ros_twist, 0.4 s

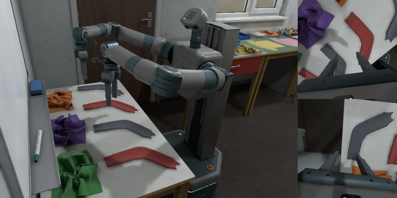R 644 -318 861, 0 0 -100, 6 100 0, 73. L 582 77 883, 1 1 -100, -60 -80 -1, 73. Base. Camera 866 1065 1469, -39 -78 -49, -91 42 5

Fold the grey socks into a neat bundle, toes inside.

right_twist: {linear: {x: -0.004, y: 0.024, z: -0.013}, angular: {x: 0.00, y: 0.00, z: -0.04}}
right_gripper: {position: 0.059}
left_twist: {linear: {x: -0.082, y: -0.184, z: -0.024}, angular: {x: 0.02, y: 0.01, z: -0.54}}
left_gripper: {position: 0.059}
cmd_vel: {linear: {x: 0.000, y: 0.000}, angular: {z: 0.000}}
